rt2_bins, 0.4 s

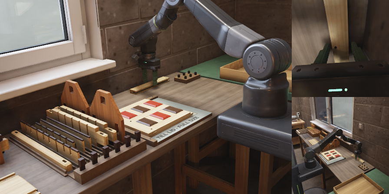R 727 -130 827, 0 0 -100, 100 2 0, 55. Base. Camera -434 1043 1359, 67 -66 -35, -71 -70 -6

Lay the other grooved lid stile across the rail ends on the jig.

0 128 128 128 128 128 128 182 128 128 128
